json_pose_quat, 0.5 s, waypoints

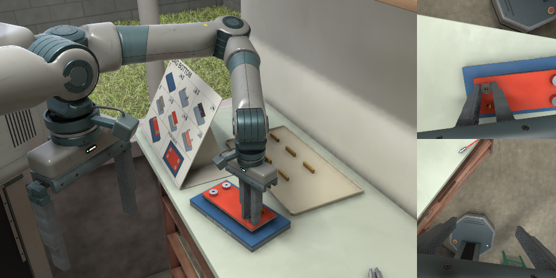R 512 -102 352, 0 0 -100, 0 -100 0, 128. L 511 353 57, 0 0 -100, -96 26 0, 22. Camera 969 -434 809, -51 70 -50, 82 56 -5
{"right": {"position": [0.512, -0.102, 0.352], "rotation": [0.001, 1.000, 0.000, -0.001], "gripper": 0.128}, "left": {"position": [0.511, 0.353, 0.057], "rotation": [0.000, 0.607, -0.795, -0.001], "gripper": 0.022}}

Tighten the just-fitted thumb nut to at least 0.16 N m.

{"left": {"position": [0.512, 0.352, 0.058], "rotation": [0.003, 0.005, -1.000, 0.001], "gripper": 0.000}}
